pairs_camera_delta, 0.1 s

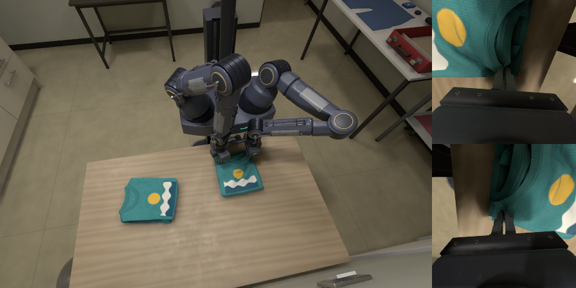R 18 77 1055, -1 52 85, 48 75 -46, 5. L 163 53 1073, -1 52 85, -18 -84 51, 4. Base. Camera 969, 1 -53 -85

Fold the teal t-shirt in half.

R: position x=+0 y=+3 z=-1 grip=+2 | L: position x=+1 y=+3 z=-1 rotation rx=+0.0 ry=+0.0 rz=+0.0 grip=+2 | base forward=-1 left=+0 turn_left=+0.0
